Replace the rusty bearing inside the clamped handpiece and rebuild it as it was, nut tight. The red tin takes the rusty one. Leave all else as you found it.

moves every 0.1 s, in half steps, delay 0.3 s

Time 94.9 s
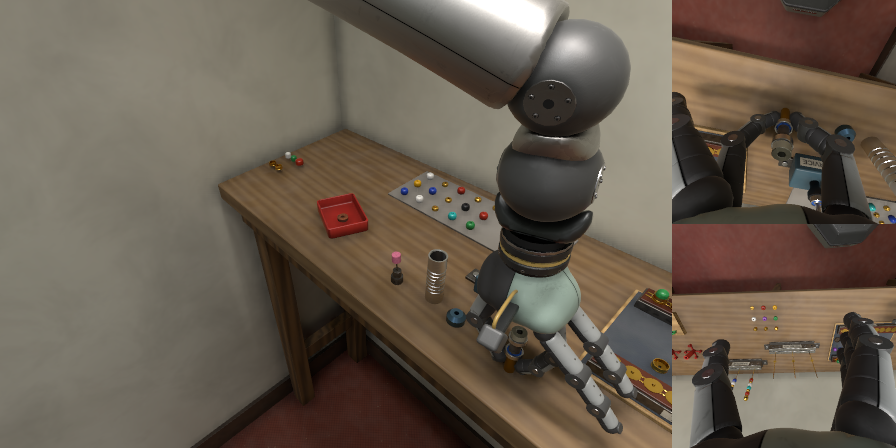C538 R607547231500600500433499574126t500425645i523574647m500574647r477574647e559450176 L542604322505600496427507568007t500514645i523398630m500489646r477398630e478497349

L496496500i500507505r500507505
Li500507505r500507505
L498496500i500507504r500507504
L498494498i500507504r500507504
L498492498i500506504r500507504
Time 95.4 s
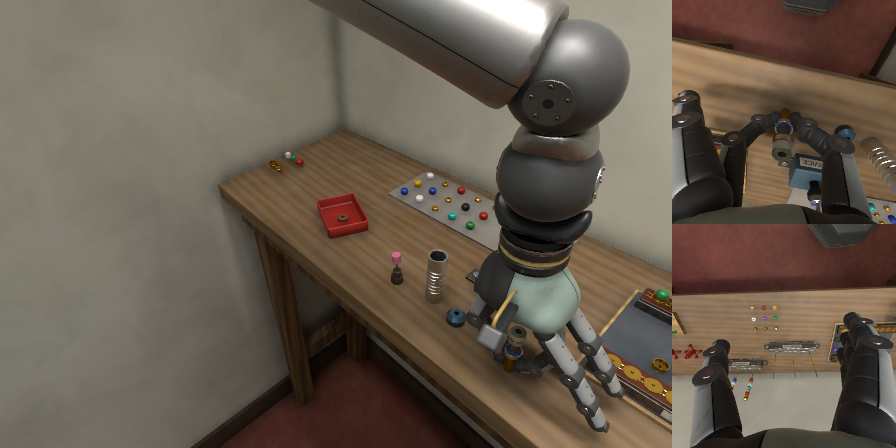C538 R607547231500600500433499574126t500425645i523574647m500574647r477574647e559450176 L542604322505600496427507568006t500514644i523408638m500490646r477408638e478497349

L496492500i500506503r500507504
L496492500
L498494500
L498496500i500503501
hold
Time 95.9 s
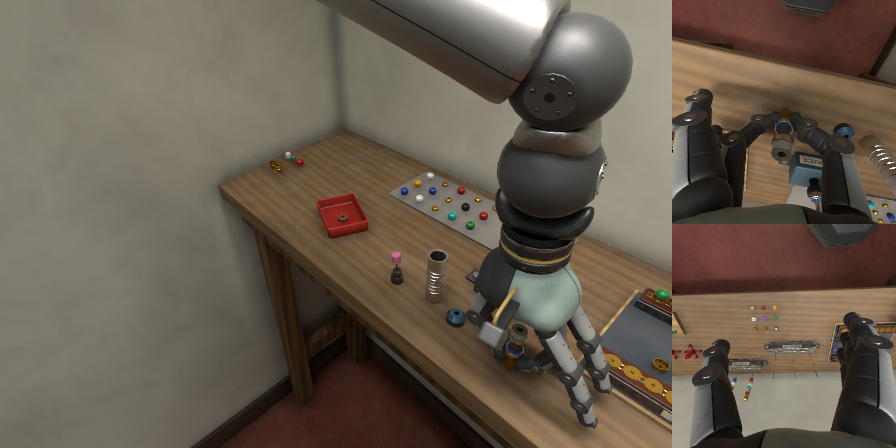C538 R607547231500600500433499574126t500425645i523574647m500574647r477574647e559450176 L542603322505600496427507568006t500514644i523417643m500490646r477418643e477496349

hold
L498492500e504492500
L498482500e502486500
L496468502e500480498
L496456504
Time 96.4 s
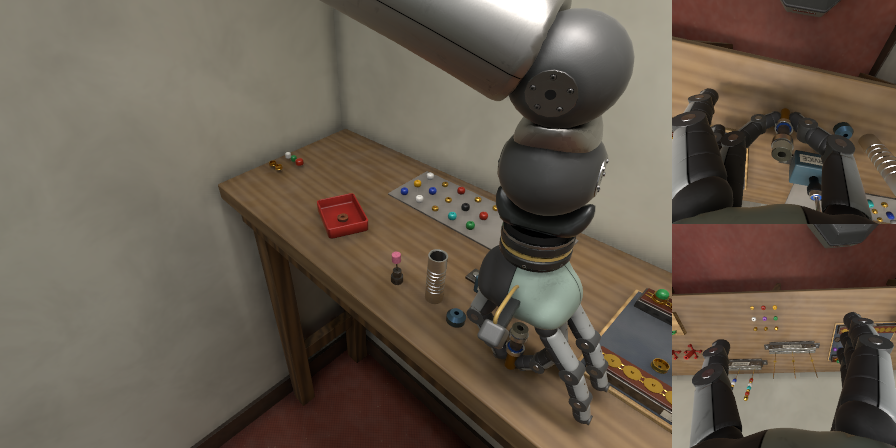C538 R607547231500600500433499574126t500425645i523574647m500574647r477574647e559450176 L542602322505600496427507568006t500514644i523421644m500490646r477420644e477496349

L499440510
L502428520
L506418538
L512412551
L515416561498500502500e495452493
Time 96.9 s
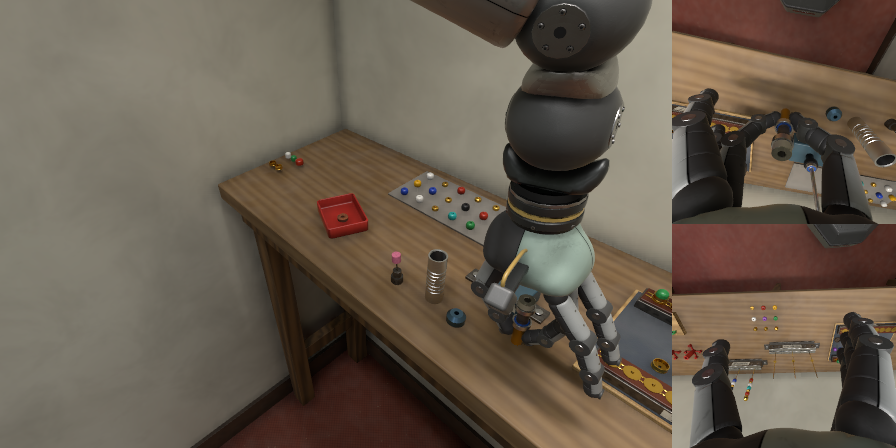C538 R607547231500600500433499574126t500425645i523574647m500574647r477574647e559451176 L542591323505600496427507568006t500514644i523421644m500490646r477420644e476489351

L518422566e500456486
L515432563500500502500
L512442557
L509454547
L506468538500500502500
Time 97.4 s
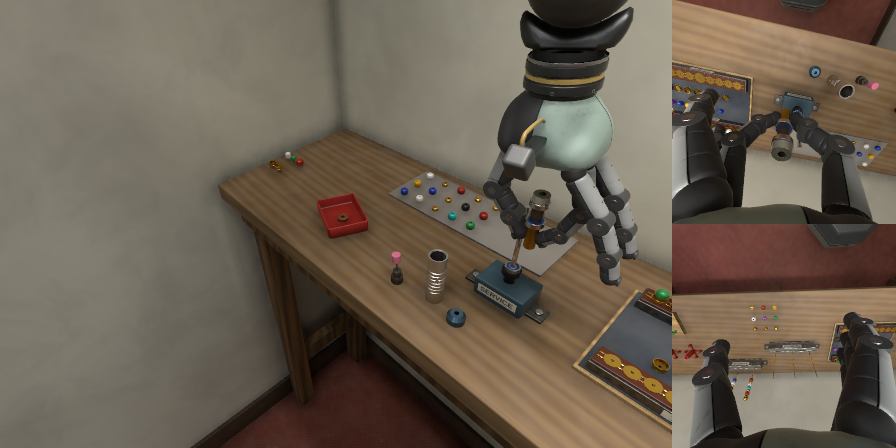C538 R607547231500600500433499574126t500425645i523574647m500574647r477574647e559450176 L547569338504600495427507568006t500514644i523421644m500490646r477420644e472476351

L505484524
L502496514
hold
hold
L496500500
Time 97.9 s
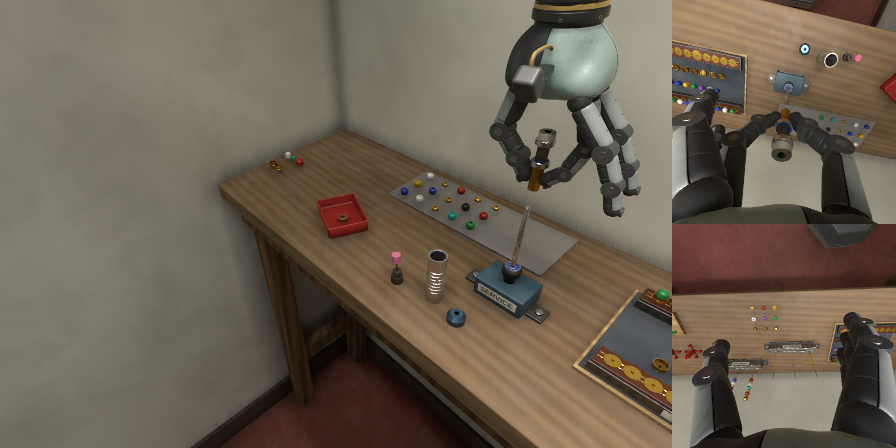C538 R607547231500600500433499574126t500425645i523574647m500574647r477574647e559451176 L549560349503600494427506568006t500514644i523421644m500490646r477420644e474472348

hold
hold
L496502498
L496508498
L496516498
L496520500
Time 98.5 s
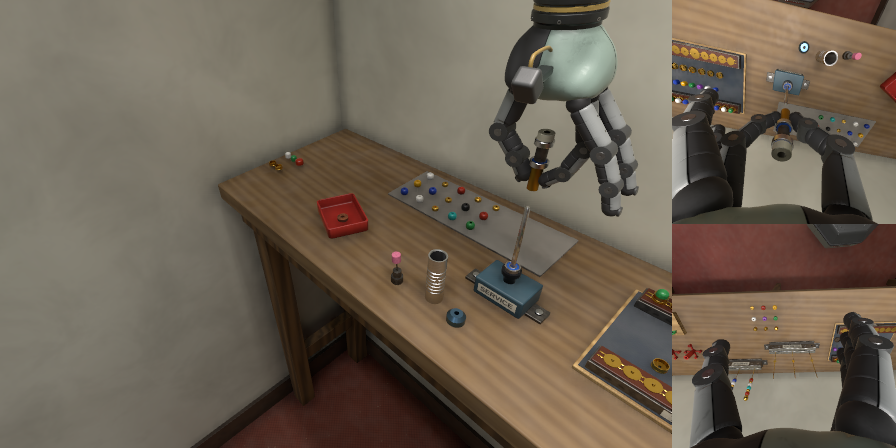C538 R607547231500600500433499574126t500425645i523574647m500574647r477574647e559451176 L549561349503600495427506568006t500514644i523421644m500490646r477420644e474472348

L496518500
L496512500
hold
hold
L496498498
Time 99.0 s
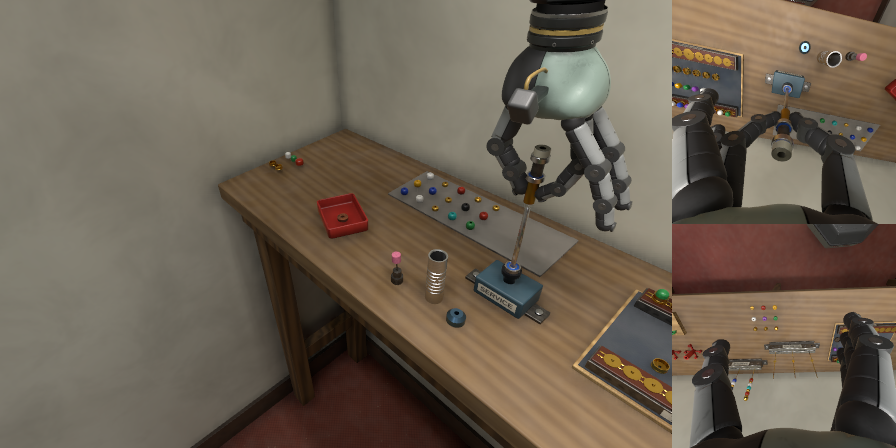C538 R607547231500600500433499574126t500425645i523574647m500574647r477574647e559451176 L549566349502600495427505568006t500514644i523421644m500490646r477420644e474475348

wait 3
L496500500
L496502500
L498504500
L498504500
L496504498
L496506498
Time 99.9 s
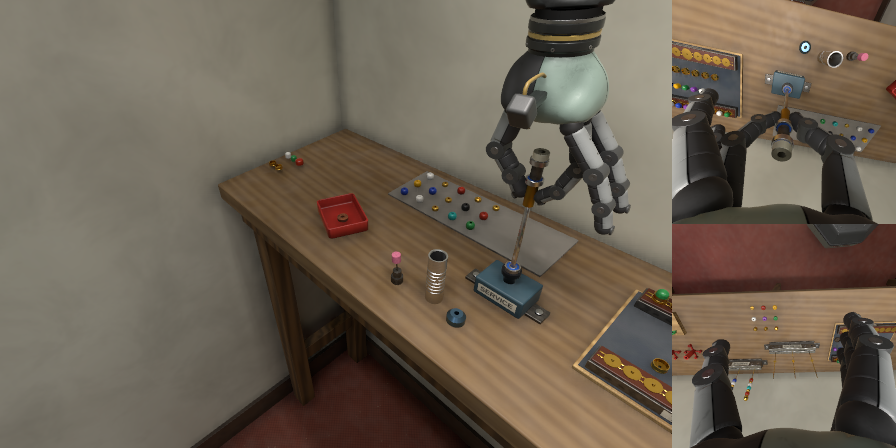C538 R607547231500600500433499574126t500425645i523574647m500574647r477574647e559451176 L549566349503600495427506568006t500514644i523421644m500490646r477420644e474475348

L496506500
L496506500
L496504500
L496502498
hold
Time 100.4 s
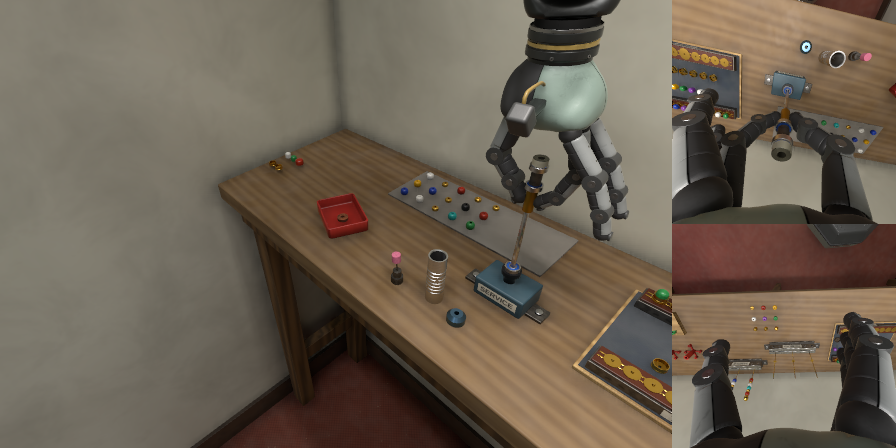C538 R607547231500600500433499574126t500425645i523574647m500574647r477574647e559451176 L550568349503600495427506568006t500514644i523421644m500490646r477420644e475476348

hold
hold
L496504500
L496512500
L496526500
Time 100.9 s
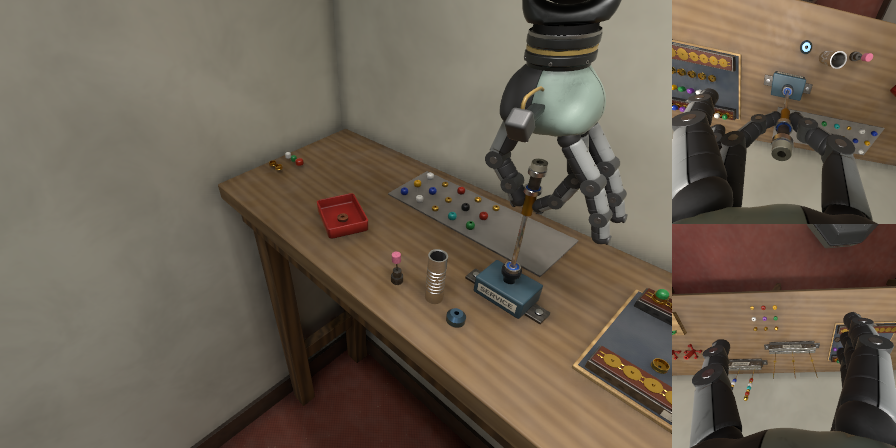C538 R607547231500600500433499574126t500425645i523574647m500574647r477574647e559451176 L550569349503600495427506568006t500514644i523421644m500490646r477420644e475477349

L496536500t500491496i500501501m500513495r500501500
L496544500
L496546500
L496546498i500501500r500502500
L496544498e511524493
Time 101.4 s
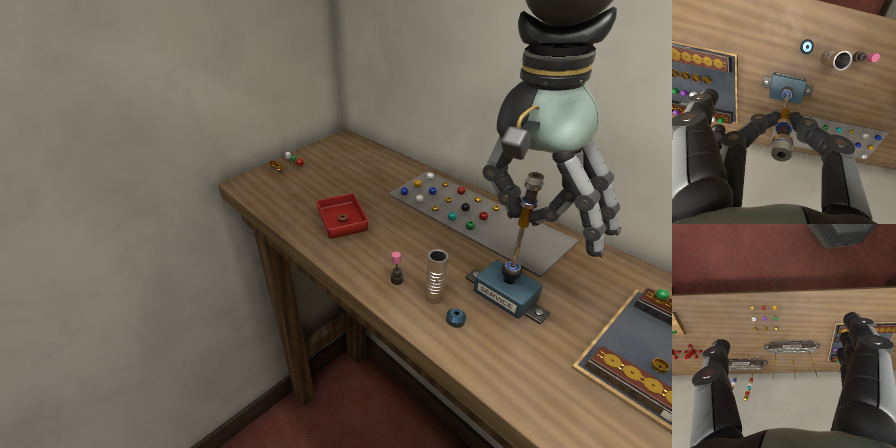C538 R607547231500600501433499574126t500425645i523574647m500574647r477574647e559451176 L549575349502600495427505568006t500514644i523421645m500490646r477420645e476480349

L496536500
L496526500
L496518498
L498510500
L496504500
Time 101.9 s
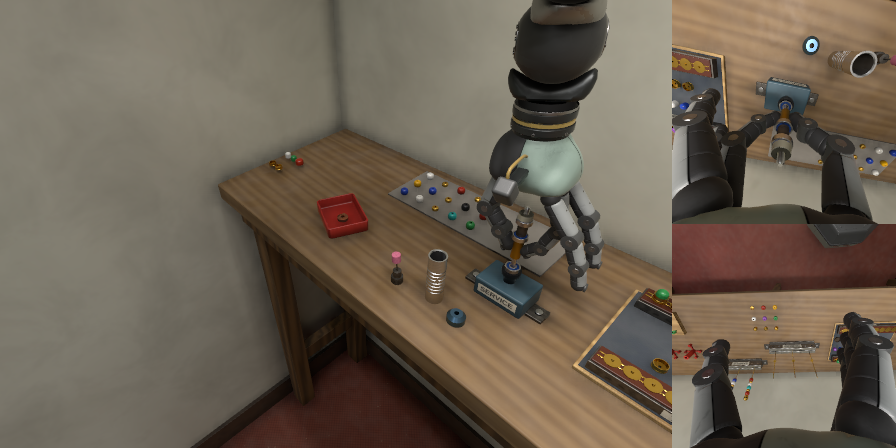C538 R607547231500600500433499574126t500425645i523574647m500574647r477574647e559450176 L549587349502600495427505568006t500513644i523423645m500490647r477423645e477487349

L496500498
hold
hold
hold
hold
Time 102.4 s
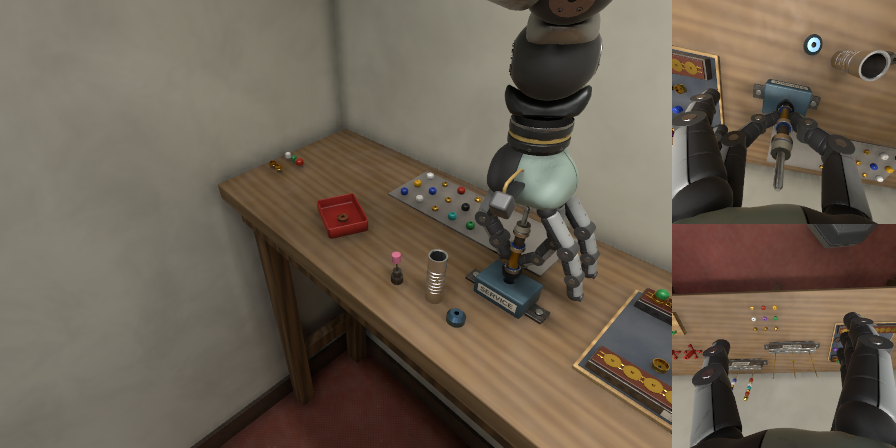C538 R607547231500600500433499574126t500425645i523574647m500574647r477574647e559450176 L549590349503600495427505568006t500513644i523422645m500490647r477423645e478489349

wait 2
L498498498t500496498m500507497
Lt500499500m500501500
Lt500501500m500499500
hold
Lt500501500m500499500
Li500498499m500498500r500498499
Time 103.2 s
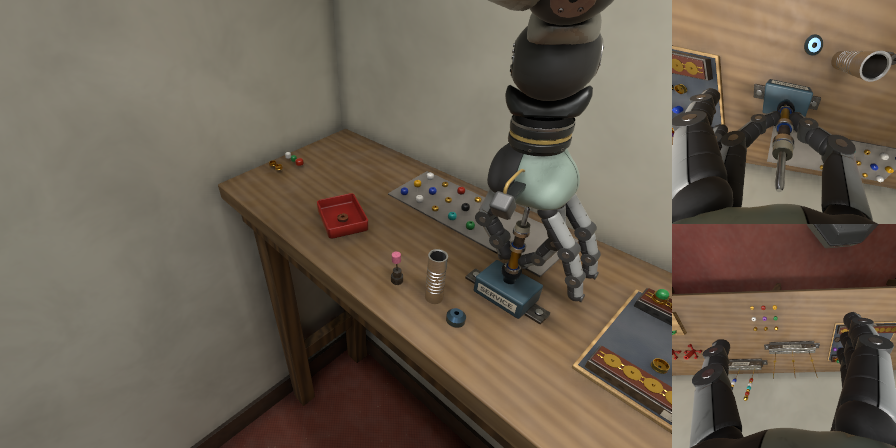C538 R607547231500600500433499574126t500425645i523574647m500574647r477574647e559450176 L550590349503600495427505568007t500514644i523422645m500489647r477423645e478489348

Lt500505500i500495498m500494500r500495498
Lt500510500i500487493m500491500r500485493
Lt500512500i500486492m500490500r500485492
Lt500507500i500487492r500484490
Lt500502500i500488492r500489492
Li500490492r500491493
Li500493494
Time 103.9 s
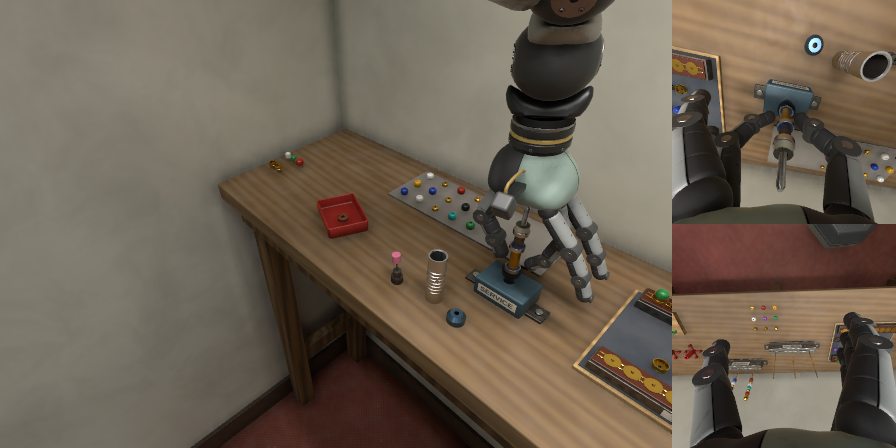C538 R607547231500600500433499574126t500425645i523574647m500574647r477574647e559450176 L550590349503600495427505568024t500523645i523412640m500481647r477411639e478489348

Lr500497497
Li500496496
Li500496496
Lr500497497
hold
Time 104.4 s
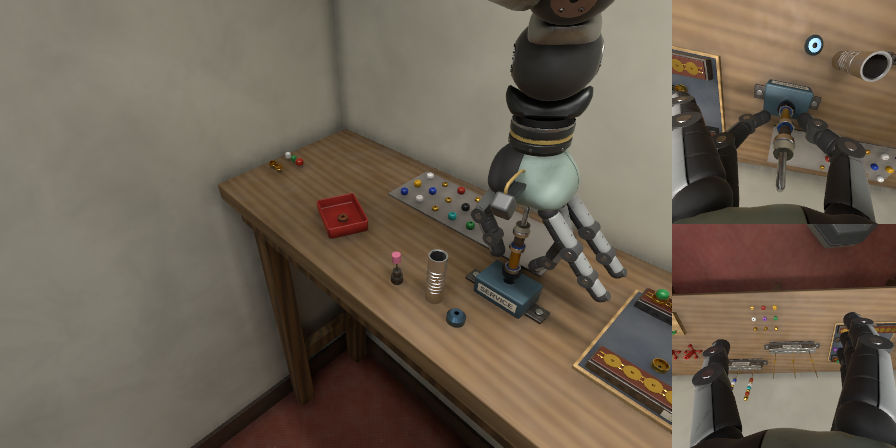C538 R607547231500600500433499574126t500425645i523574647m500574647r477574647e559450176 L550590349503600495427505568031t500525645i523401633m500477647r477399630e478489348

L496492500t500503500m500497500
L496484500
L496468498t500502500i500496496
L496448498t500501500
L496428500
L496412500
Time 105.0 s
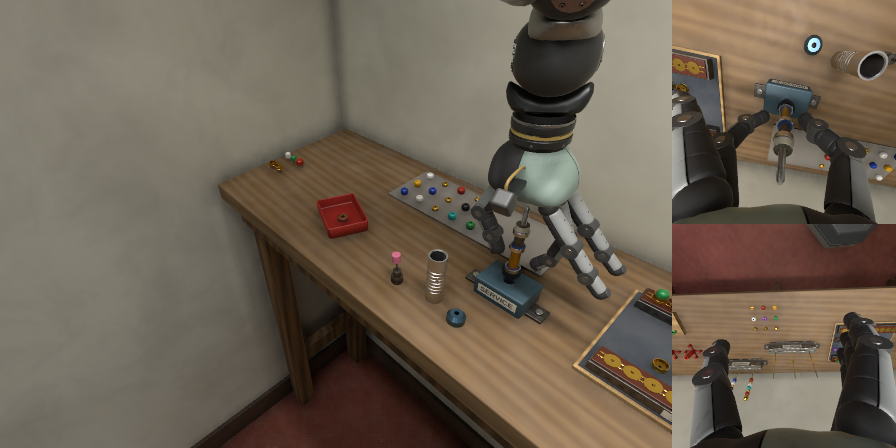C538 R607547231500600500433499574126t500425645i523574647m500574647r477574647e559450176 L550589349503600495427505568034t500527645i523402633m500475647r477400632e478488349

L496404500i500496496
L496400500
L478426499e480452500
L448474500502500500500
L424516505
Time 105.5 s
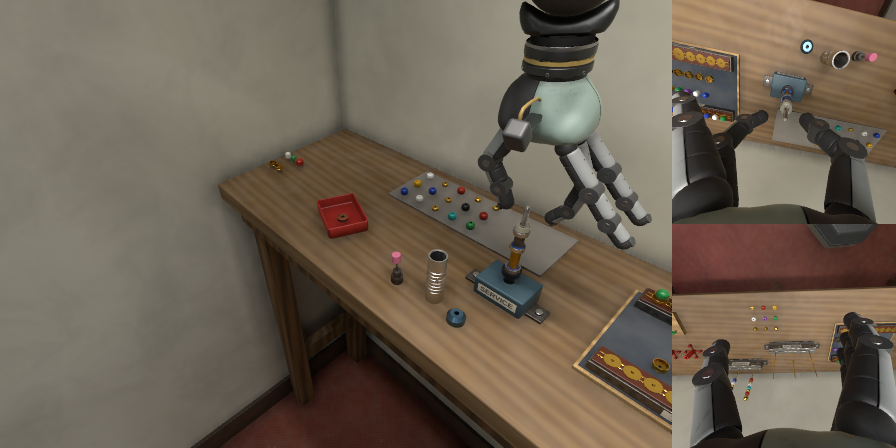C538 R607547231500600500433499574126t500425645i523574647m500574647r477574647e559450176 L550572349503600495427506568036t500527645i523402633m500474647r477400631e475477349

L416544504502498500500i500496496
L422558503
L430568500502500500500i500494494
L450570500
L474566499
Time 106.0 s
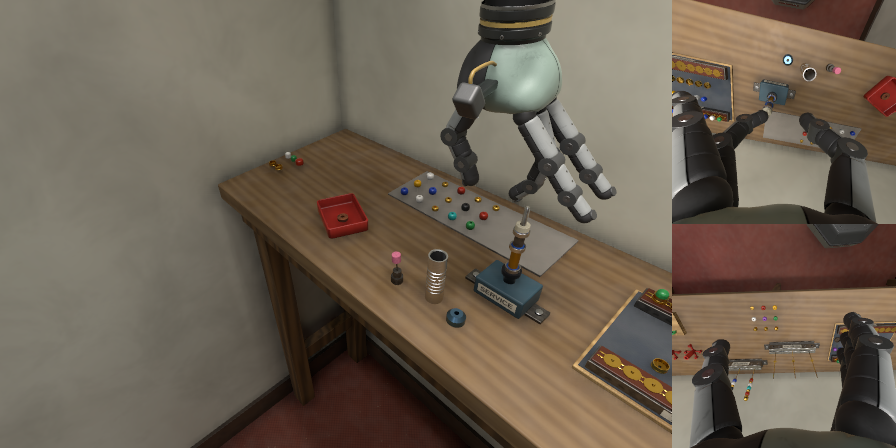C538 R606547231500600501433499574126t500425645i523574647m500574647r477574647e559450176 L536564349503600497427505568036t500527645i523402633m500474647r477400631e462471358

L490556499i500496496e510528501
L498536500
L498518500
hold
hold
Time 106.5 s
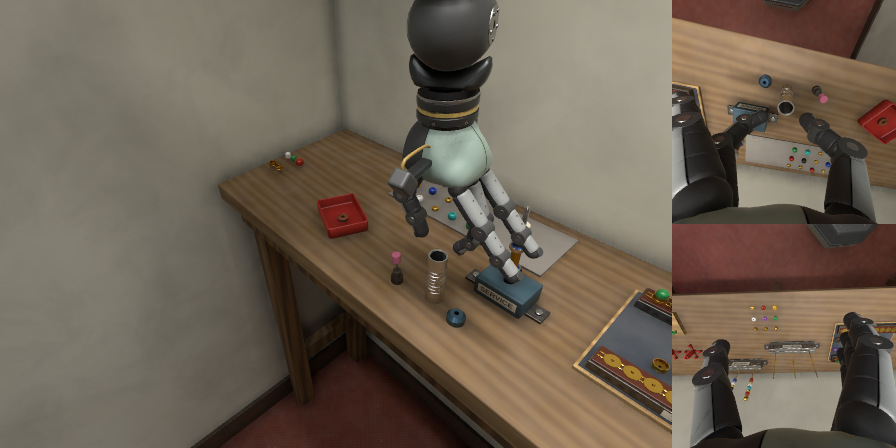C538 R607547231500600501433499574126t500425645i523574647m500574647r477574647e559451176 L525582349503600498427504568036t500527645i523401632m500474647r477400631e456480365

Li500496496
hold
L498502500t500498499m500503499r500498498
L496508502t500495499i500497497m500508498r500499499
L496516502t500499500i500496496m500502500r500497498
L496522502t500496500i500496497m500505499r500498498
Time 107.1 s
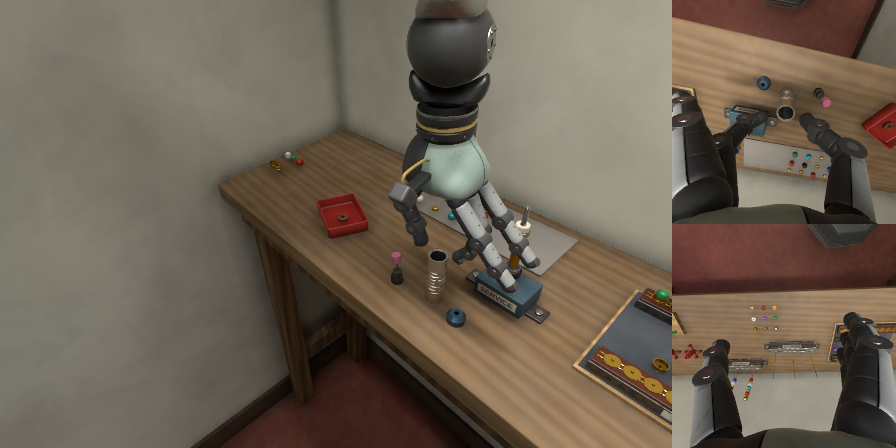C538 R607547231500600501433499574126t500425645i523574647m500574647r477574647e559450176 L525585349503600498427504568036t500527645i523402633m500474647r477400631e457481365

L496520500t500501501m500498501r500497497
L498514500
L498508500t500498500i500497497m500502500
Lt500495500m500505500
Li500499499
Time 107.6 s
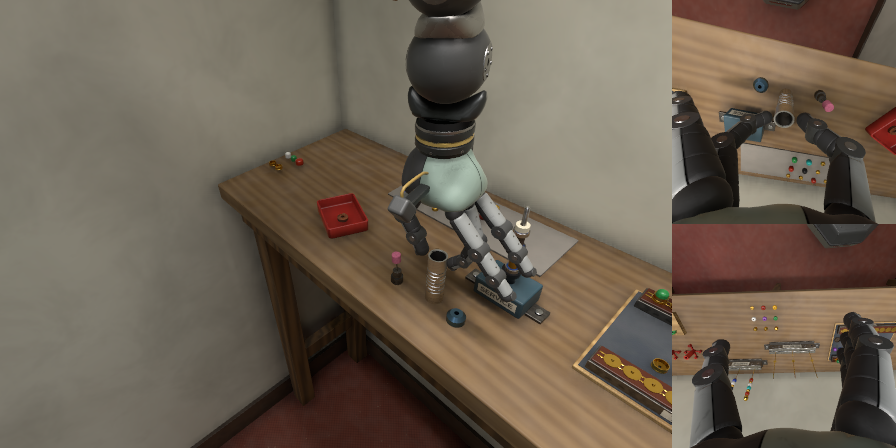C538 R607547231500600500433499574126t500425645i523574647m500574647r477574647e559450176 L525589350503600498427504568028t500524645i523401632m500479646r477399631e458484365

Lt500495500m500504500
Lt500495500m500505500
Lt500498499m500504499
Lt500495498i500504504m500509497r500504503
Lt500492497i500506505m500513495r500506505
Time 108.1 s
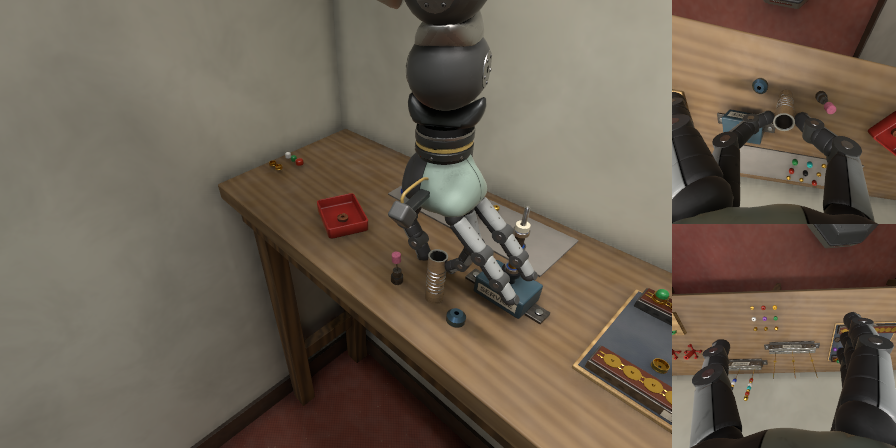C538 R607547231500600500433499574126t500425645i523574647m500574647r477574647e559450176 L525591350503600498427504568022t500521645i523397629m500481647r477398629e458485365

L496496500i500506505r500506505
L496494500t500491497i500506505m500513495r500506505
L498492498i500506505r500506505
L498492498i500507505r500507505
Li500506504r500507504
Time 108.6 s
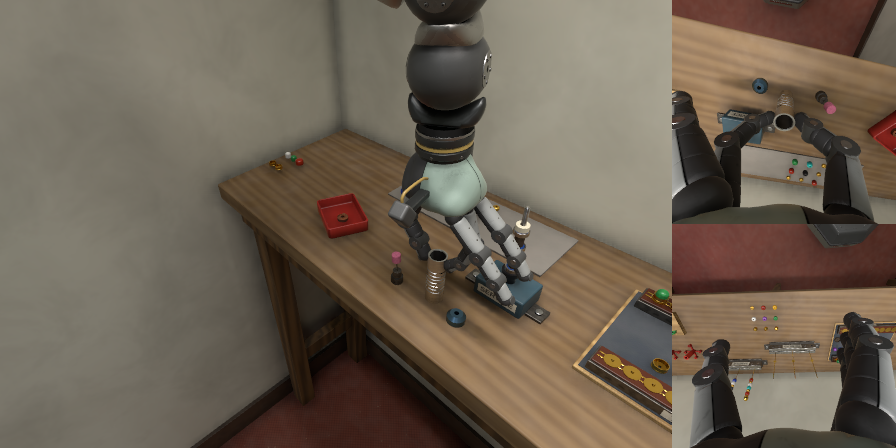C538 R607547231500600500433499574126t500425645i523574647m500574647r477574647e559450176 L525590350503600498427504568019t500520645i523402633m500483646r477402633e458485365

L496496500r500507504
Li500505503r500507504
Li500505503r500507504
Li500505503r500507504
L498492500
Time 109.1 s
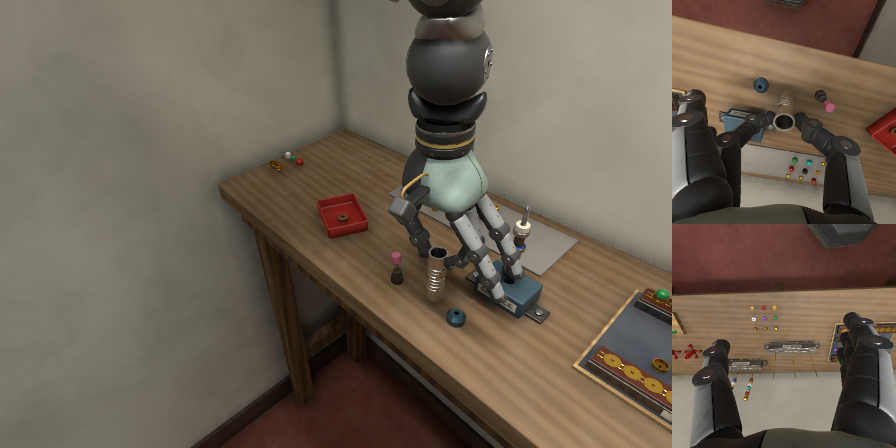C538 R607547231500600500433499574126t500425645i523574647m500574647r477574647e559450176 L525589350503600498427504568019t500520645i523411640m500483646r477412640e457484365

L498484500
L502468500
L510448499
L522430498
L534418496e521456473
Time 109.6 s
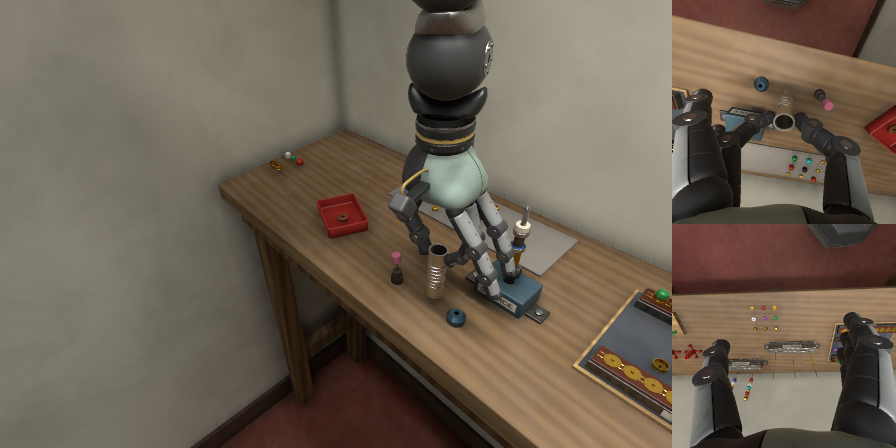C538 R607547231500600500433499574126t500425645i523574647m500574647r477574647e559450176 L525588350503600498427504568019t500520645i523416643m500483646r477420645e457483365

L540410497e526452467
L544406499e528454463
L542408499e530460460
L542408497500500498500e531448450
L542408497e532442442
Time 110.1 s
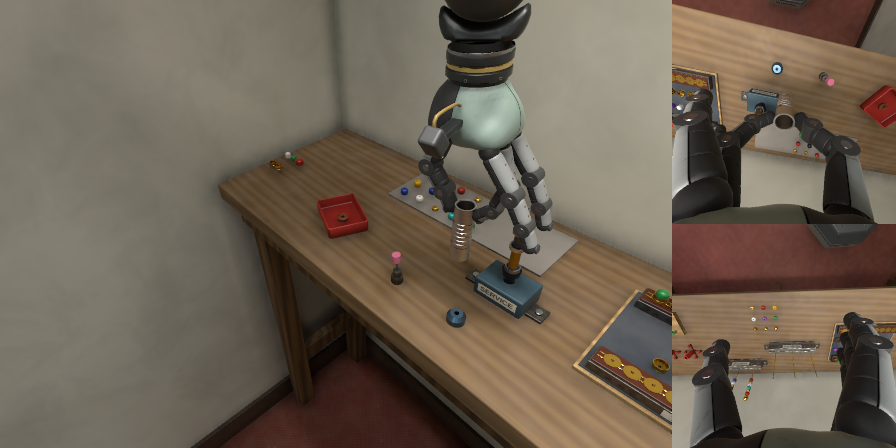C538 R607547231500600500433499574126t500425645i523574647m500574647r477574647e559451176 L533569349504600498427504568019t500520645i523416643m500483646r477421645e460473360

L540408499e535454438
L534446498502500500500
L522518498
L510566501
L502574504
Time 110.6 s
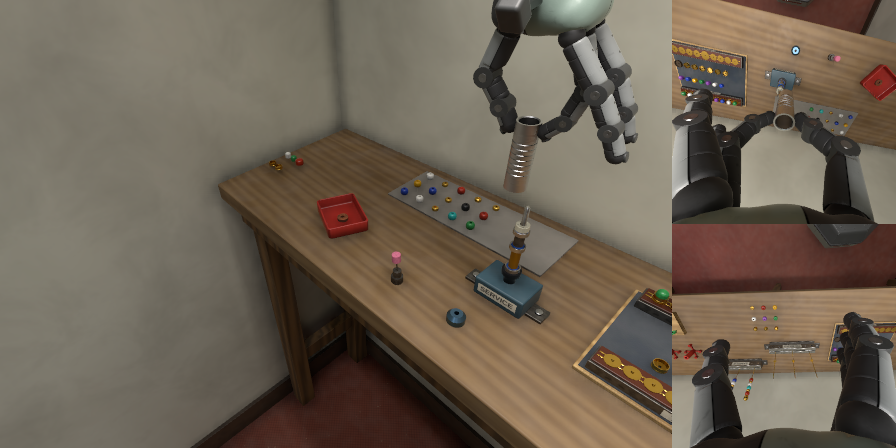C538 R607547231500600500433500574126t500425645i523574647m500574647r477574647e559450176 L545544349504600497427505568019t500520645i523416643m500483646r477421645e468459347

L496558500500500498500
L494538499
L496518498
hold
hold
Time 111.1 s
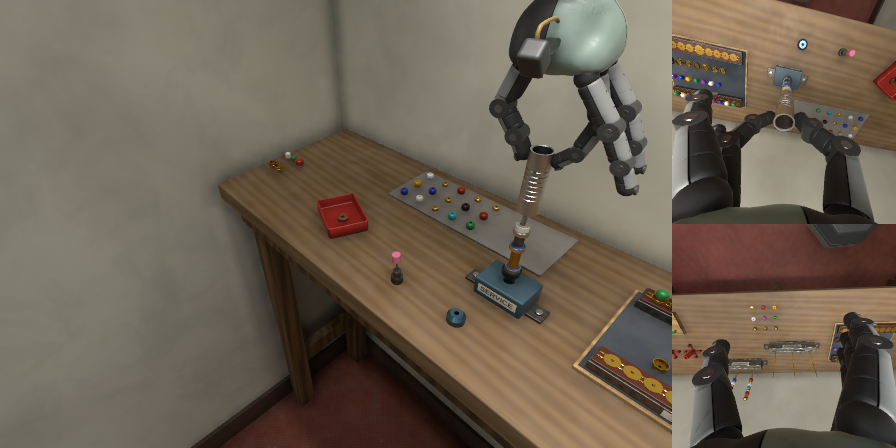C538 R607547231500600500433500574126t500425645i523574647m500574647r477574647e559450176 L549556349504600498427505568019t500520645i523416643m500483646r477421645e472467347

hold
hold
hold
hold
L496502498
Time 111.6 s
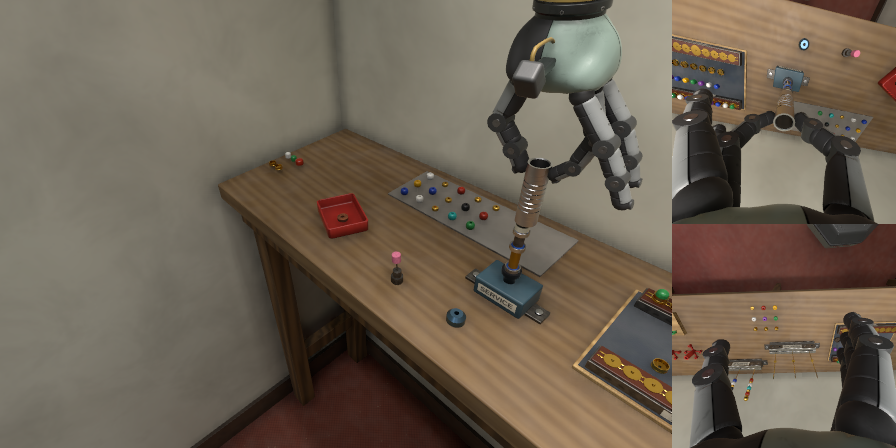C538 R607547231500600501433499574126t500425645i523574647m500574647r477574647e559450176 L549558349505600498427505568019t500520645i523416643m500483646r477421645e473468348

L496506500
L496508502498500502500
L498506502
L498506500
L496506500
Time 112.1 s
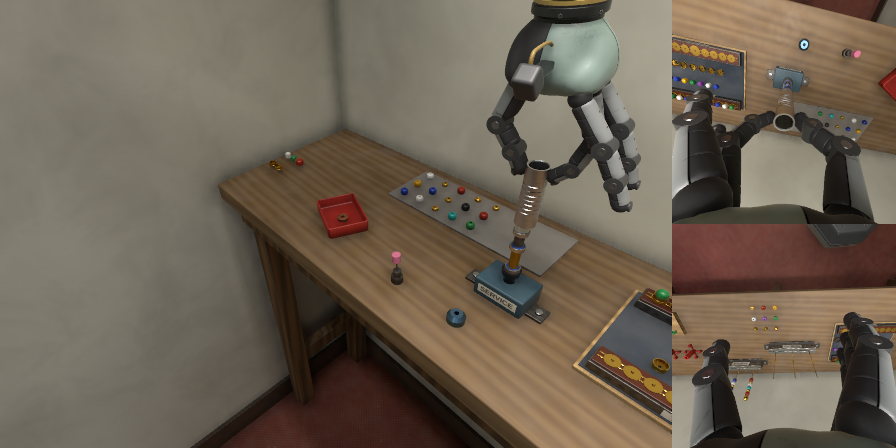C538 R607547231500600500433499574126t500425645i523574647m500574647r477574647e559450176 L549559349505600498427505568019t500520645i523416643m500483646r477421645e473469348

L496506500500492500500
L496506498500484500500
L496504498500474500500
L494504501500464500500
L494504501500460500500
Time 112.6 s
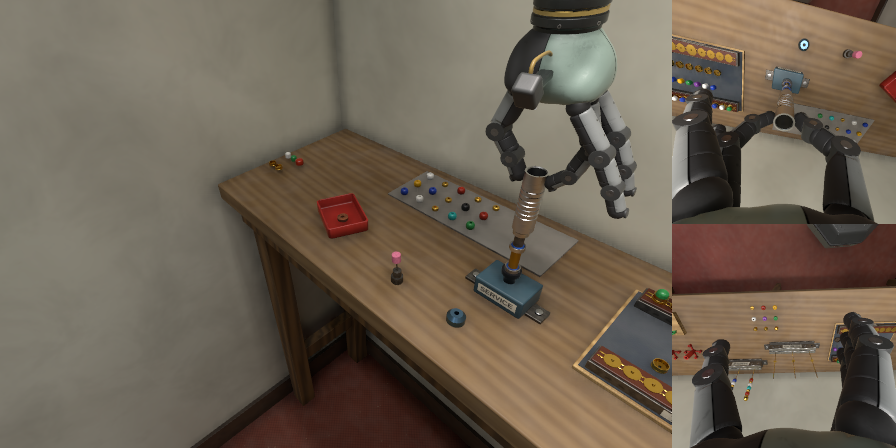C538 R607547231500600500433499574126t500425645i523574647m500574647r477574647e559450176 L549561349503600497425504566019t500520645i523416643m500483646r477421645e474470347

L498498500500506500500
hold
hold
hold
hold
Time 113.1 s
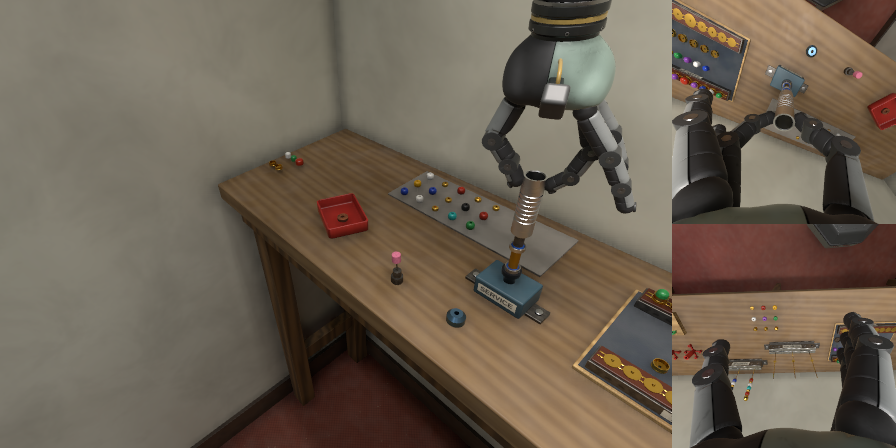C538 R607547231500600500433499574126t500425645i523574647m500574647r477574647e559451176 L549562349504600498414504551018t500520645i523416643m500483646r477421645e474473348

hold
hold
hold
L494498499
L494498499500514500500
L496498500500530500500
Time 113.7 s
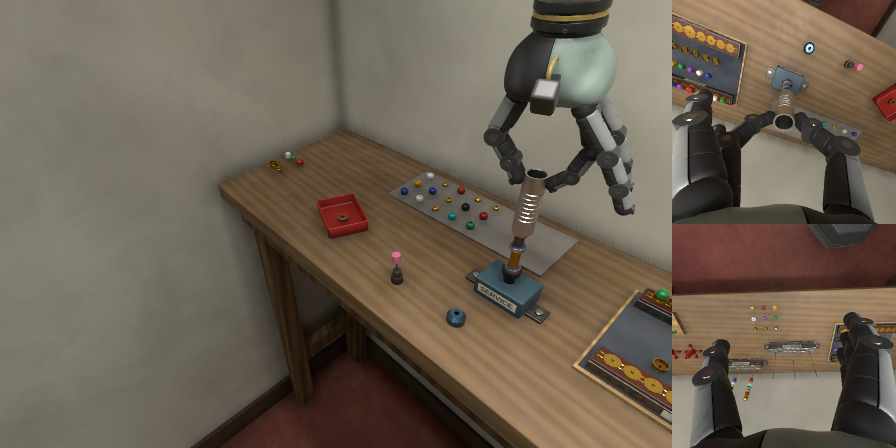C538 R607547231500600500433499574126t500425645i523574647m500574647r477574647e559450176 L550562349504600498417504555018t500520645i523416643m500483646r477421645e474472348

L498500498500538500500
L498500498500538498500
L496500500500538498500
L496500500500536500500
L496504498500524500500
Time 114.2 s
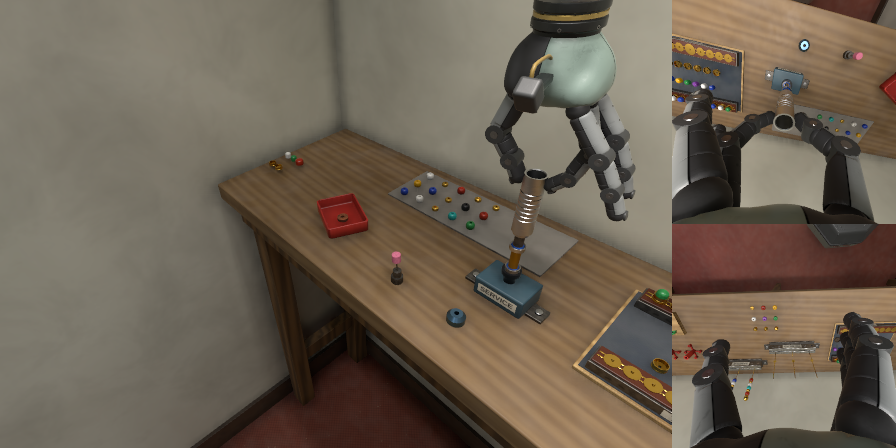C538 R607547231500600500433499574126t500425645i523574647m500574647r477574647e559450176 L549562349503600497428504569018t500520645i523416643m500483646r477421645e474471347

L496506498
L496508500
L496508500
L496508500
L496508498
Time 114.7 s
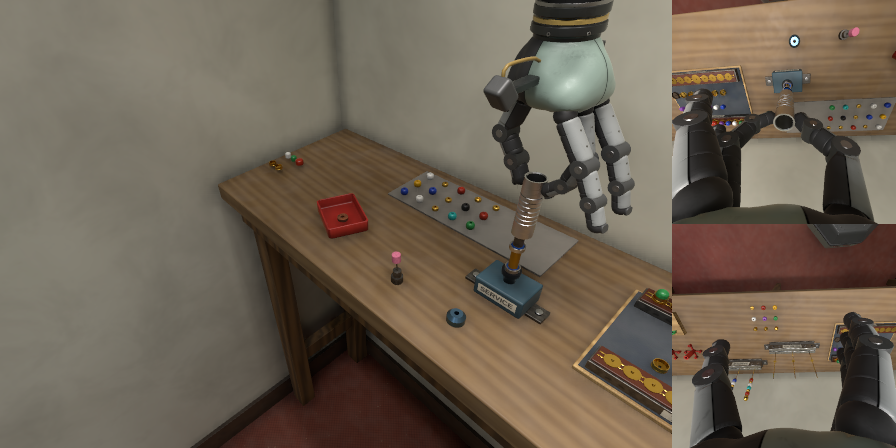C538 R607547231500600500433499574126t500425645i523574647m500574647r477574647e559450176 L550563349503600496448505585018t500520645i523416643m500483646r477421645e474471347

L496508498
L496508500
L496506500500492500500
L496506500500484500500e507506495
L496506500500474500500
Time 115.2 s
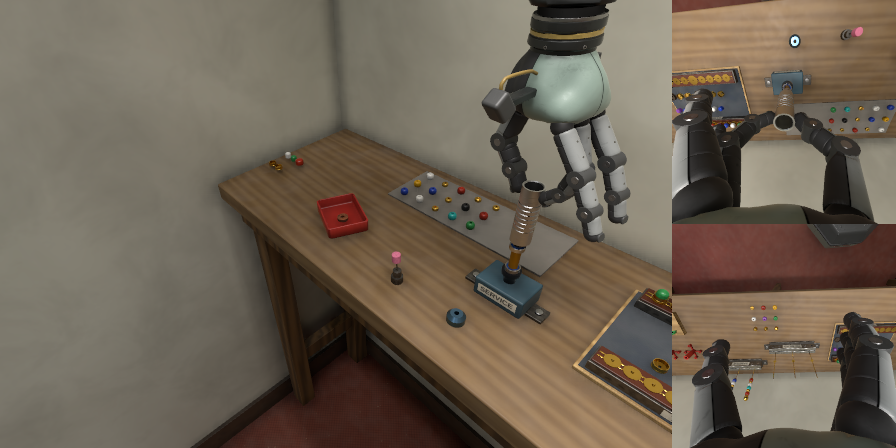C538 R607547231500600500433499574126t500425645i523574647m500574647r477574647e559450176 L549566349503600496448505585018t500520645i523416643m500483646r477421645e475472347

L496502498500466500500
L496502500500462500500
L496502500500462500500
L496502500500462500500
L496500500500464500500
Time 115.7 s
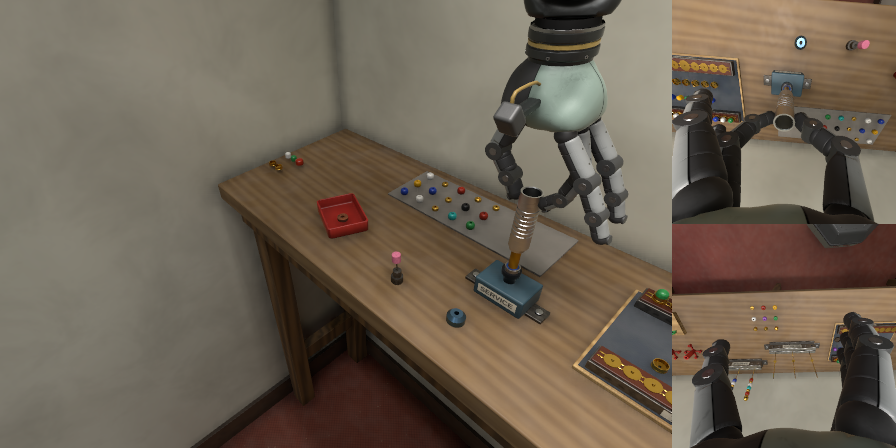C538 R607547231500600501433499574126t500425645i523574647m500574647r477574647e559450176 L549568349503600497433504574018t500520645i523416643m500483646r477421645e475474348

L496504500500476500500
L496506498
L496508498
L496508500
L496510500
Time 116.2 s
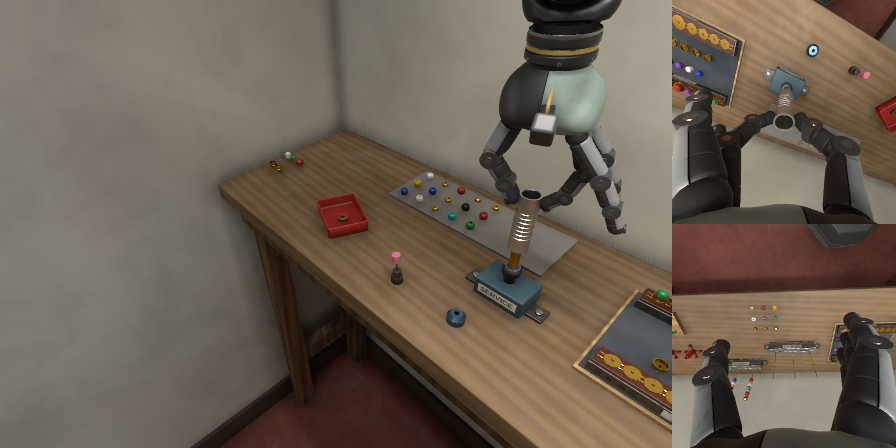C538 R607547231500600500433499574126t500425645i523574647m500574647r477574647e559450176 L549569349504600498413504549018t500520645i523416643m500483646r477421645e474477349

L496510500
L496508500
L496508500
L496508498
L496508498
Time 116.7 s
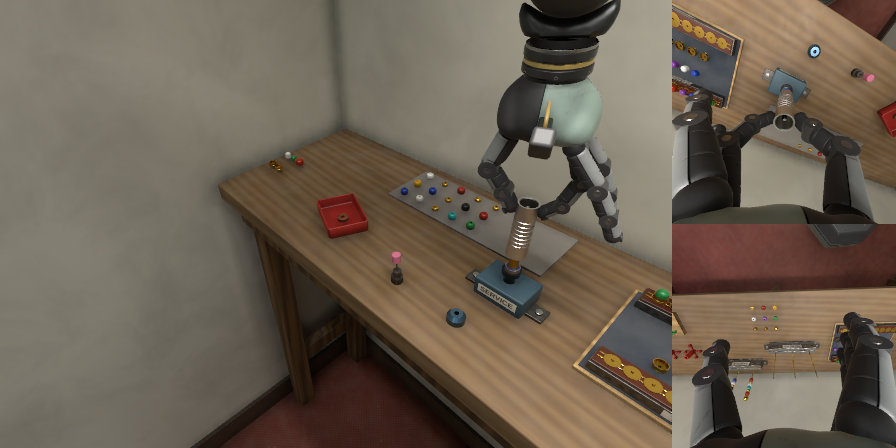C538 R607547231500600500433499574126t500425645i523574647m500574647r477574647e559450176 L549572349504600498413504548018t500520645i523416643m500483646r477421645e475479350

L496508500
L496508500
L498508500500508498500
L498508500500516498500
L496506500500526500500
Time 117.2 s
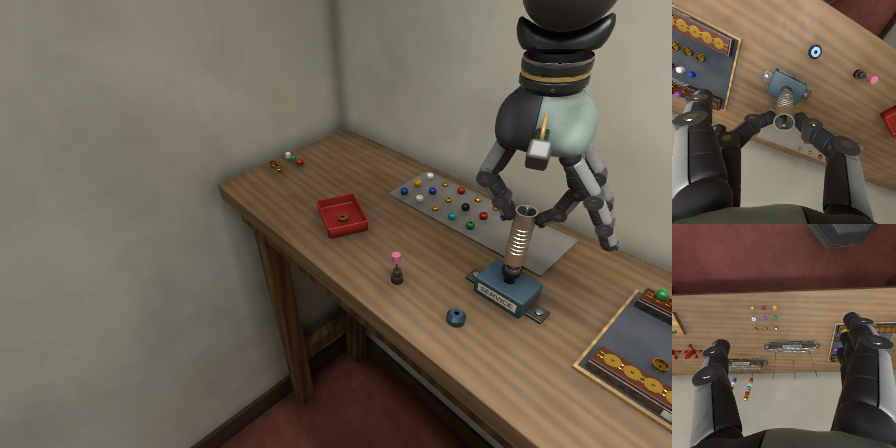C538 R607547231500600500433499574126t500425645i523574647m500574647r477574647e559450176 L549575349504600498413504549018t500520645i523416643m500483646r477421645e475480350

L496504498500534500500e511494487
L498500498500538500500
L496500498500538500500
L498500500500538498500
L496502500500536500500
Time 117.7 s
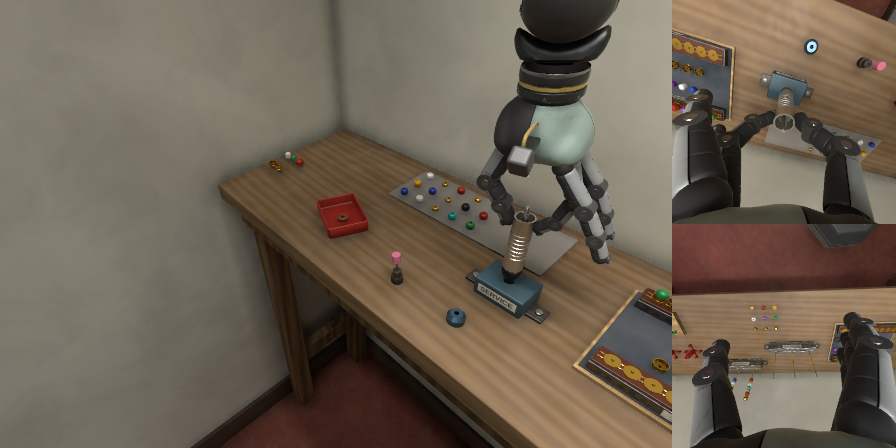C538 R607547231500600500433499574126t500425645i523574647m500574647r477574647e559450176 L549577349504600497423505564018t500520645i523416643m500483646r477421645e475480349

L496502498500524500500
L496502498
L496504500
L496506500
hold
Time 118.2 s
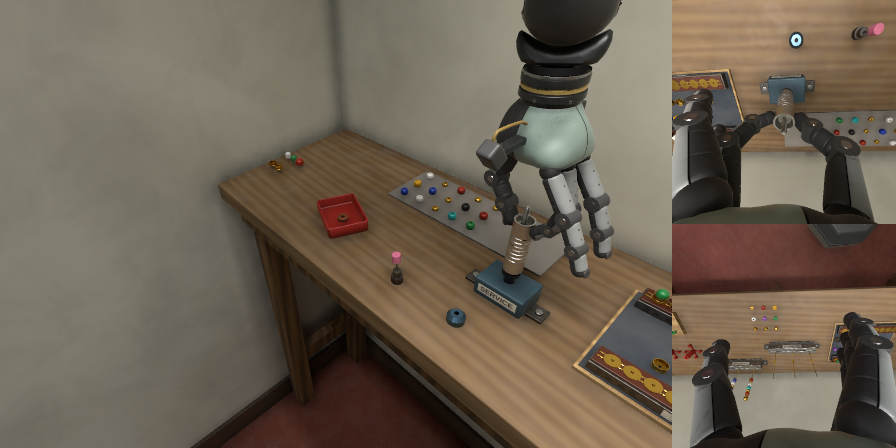C538 R607547231500600500433499574126t500425645i523574647m500574647r477574647e559450176 L550578349502600496447505585018t500520645i523416643m500483646r477421645e476479347

L496498500
hold
hold
hold
hold
hold
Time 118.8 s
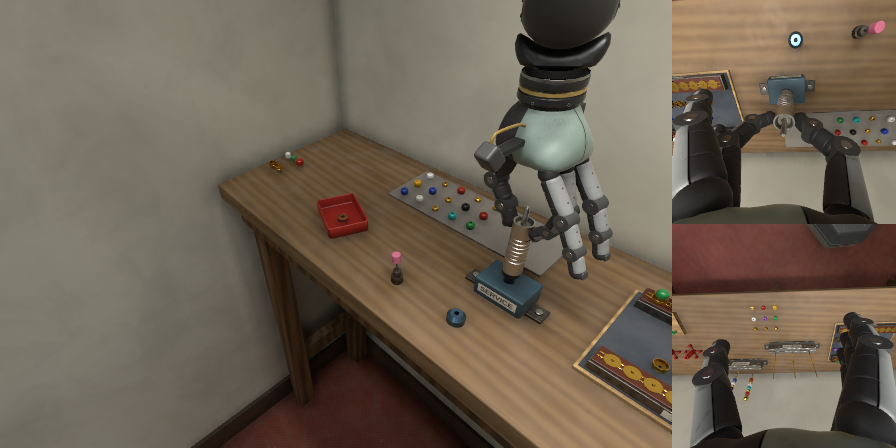C538 R607547231500600501433499574126t500425645i523574647m500574647r477574647e559450176 L549578349503600496447505585018t500520645i523416643m500483646r477421645e477479348

Li500502501r500501500
Lt500496500i500500499m500507498r500499499
Lt500514505i500493496m500489504r500491495
Lt500537506i500487492m500465506r500486492
Lt500549501i500487491m500453502r500483489
Lt500543497i500491493m500456497r500487491
Lt500529494m500471494r500489492
Li500495496
